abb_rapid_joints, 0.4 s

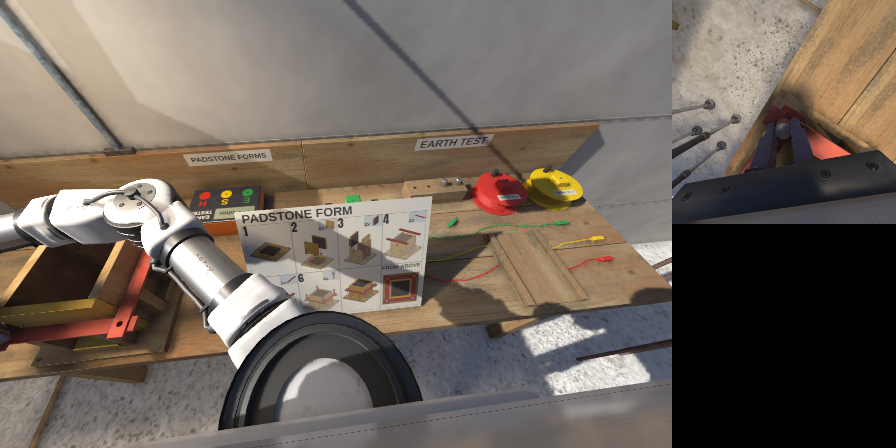R joints -37 92 -90 67 -83 82 -32, 431 631 146, -13 13 -98, 71 70 0, 19. Torso joints 664. Base. Camera 244 -9 647, 60 -7 -80, -11 -99 0
MoveAbsJ [-36.6,92.2,-89.9,66.6,-82.6,81.8,-32.0], vmax, fine, tool0;
g_MoveTo 18.7;
Set_torso [664.2];
Set_base [0.0,0.0,0.0];

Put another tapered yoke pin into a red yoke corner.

MoveAbsJ [-36.7,92.1,-89.9,66.5,-82.6,81.6,-32.0], vmax, fine, tool0;
g_MoveTo 38.5;
